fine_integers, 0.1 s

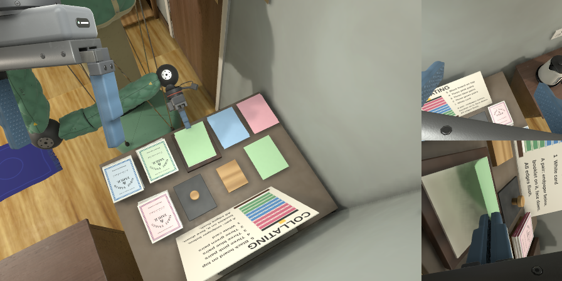R 548 37 893, 85 -22 -48, 47 -12 88, 1. L 760 -241 1591, 62 -38 -69, -67 -71 -21, 110. Base. Camera 946 -195 1859, -28 25 -93, 64 77 2
54805,3730,89278,17200,13348,7853,144,75978,-24140,159073,25527,-11499,11960,11000,0,0,0

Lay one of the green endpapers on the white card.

54016,3946,86450,18572,14398,6864,0,76013,-24152,159060,25529,-11505,11963,11000,-1,11,3
